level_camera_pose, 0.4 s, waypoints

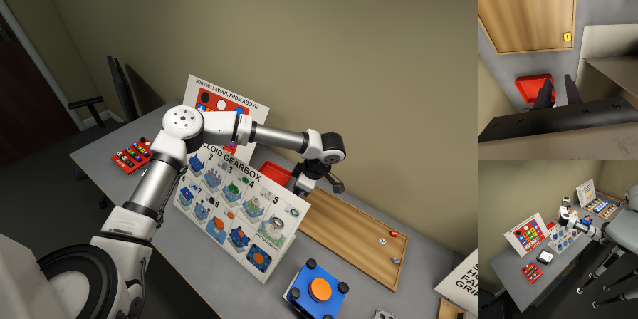R 200 600 407, -17 98 9, -47 0 -88, 25. Base. Camera 727, 2 74 67, 100 -2 0
R550650352483598509453500412025 B500500500

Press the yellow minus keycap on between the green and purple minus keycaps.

R554660339483598508453499412025
